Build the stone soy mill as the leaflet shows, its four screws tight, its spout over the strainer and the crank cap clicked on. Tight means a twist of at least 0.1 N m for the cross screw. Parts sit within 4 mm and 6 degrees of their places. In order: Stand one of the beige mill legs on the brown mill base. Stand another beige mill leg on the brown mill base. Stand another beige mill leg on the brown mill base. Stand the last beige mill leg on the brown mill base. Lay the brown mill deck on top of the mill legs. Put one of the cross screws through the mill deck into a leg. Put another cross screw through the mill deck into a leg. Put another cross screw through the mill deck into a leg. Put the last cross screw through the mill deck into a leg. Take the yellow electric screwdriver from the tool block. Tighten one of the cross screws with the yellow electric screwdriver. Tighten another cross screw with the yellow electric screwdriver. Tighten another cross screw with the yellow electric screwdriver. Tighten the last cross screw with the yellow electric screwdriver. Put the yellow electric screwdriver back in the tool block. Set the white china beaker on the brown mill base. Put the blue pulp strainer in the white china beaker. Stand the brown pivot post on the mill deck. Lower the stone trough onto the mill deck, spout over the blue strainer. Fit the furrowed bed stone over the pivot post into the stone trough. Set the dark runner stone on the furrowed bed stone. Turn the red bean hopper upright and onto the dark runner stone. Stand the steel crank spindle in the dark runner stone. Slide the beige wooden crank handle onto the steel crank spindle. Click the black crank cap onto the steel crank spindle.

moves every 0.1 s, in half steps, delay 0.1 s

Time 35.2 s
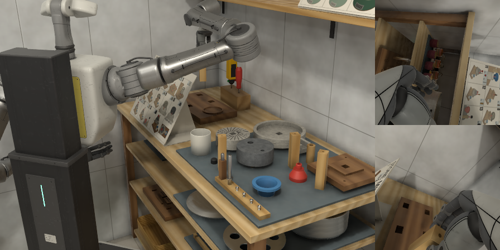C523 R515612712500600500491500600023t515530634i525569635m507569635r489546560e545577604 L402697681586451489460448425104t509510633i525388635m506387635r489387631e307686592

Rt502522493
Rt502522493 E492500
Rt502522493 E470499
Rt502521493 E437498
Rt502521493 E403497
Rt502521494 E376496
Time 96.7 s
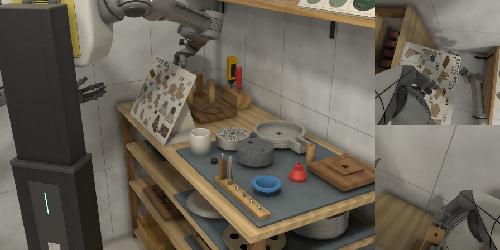C523 R486646762475596488455500589023t515529634i526567635m507568635r489546560e520572663 L405625669587451492463448423104t509510633i525388635m506387635r489387631e313615576

Rt498522494
Rt497522493
R498498498t497522493
Rt497522493
R496498498t497522493
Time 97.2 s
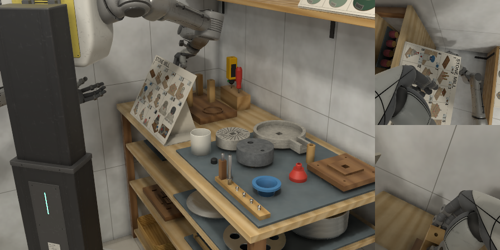C523 R487646762476596488455500590023t515529634i526567635m507568635r489546560e520572663 L405625669587451492463448423104t509510633i525388635m506387635r489387631e313615576

Rt497522493
Rt497522493
Rt497522493
Rt497522493
Rt497522493
R500500500500504500500t497522493
R500504502498508502500t497522493e495496506
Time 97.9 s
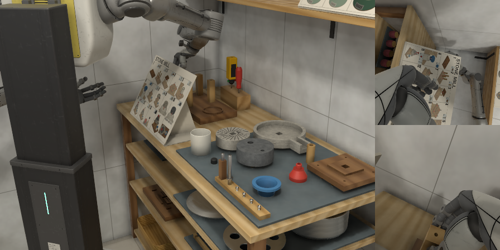C523 R486646762476596488455500590023t515529634i526567635m507568635r489546560e520573663 L405625669587451492463448423104t509510633i525388635m506387635r489387631e313615576

R500506500498508502500t497522494
R500504500500506500500t497522494
R498504498t497522493
R498500498t497522493
